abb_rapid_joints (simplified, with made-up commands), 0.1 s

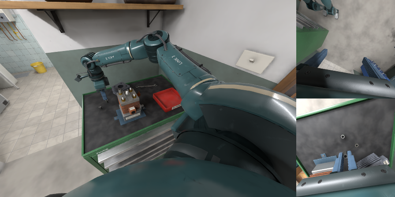R joints 104 27 -118 70 -70 75 -34, 573 -196 87, 0 0 -100, 94 -33 0, 14. L joints 1 116 14 107 119 -96 21, 351 416 275, 0 0 -100, 0 100 0, 110. Torso joints 489. Base. Head -46 42. Camera 88 -60 464, 52 -53 -67, -72 -70 0
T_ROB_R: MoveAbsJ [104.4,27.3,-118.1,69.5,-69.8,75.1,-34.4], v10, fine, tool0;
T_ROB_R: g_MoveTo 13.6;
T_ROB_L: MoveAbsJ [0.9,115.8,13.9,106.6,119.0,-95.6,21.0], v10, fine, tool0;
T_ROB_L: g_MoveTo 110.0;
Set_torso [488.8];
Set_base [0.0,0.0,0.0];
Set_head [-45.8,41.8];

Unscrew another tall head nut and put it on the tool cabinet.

T_ROB_R: MoveAbsJ [100.7,26.4,-120.3,68.8,-70.8,70.3,-16.8], v300, fine, tool0;
T_ROB_R: g_MoveTo 7.7;
T_ROB_L: MoveAbsJ [1.1,115.8,13.8,106.6,119.0,-95.7,21.0], v10, fine, tool0;
Set_base [-0.2,-0.1,0.0];
Set_head [-45.7,41.8];
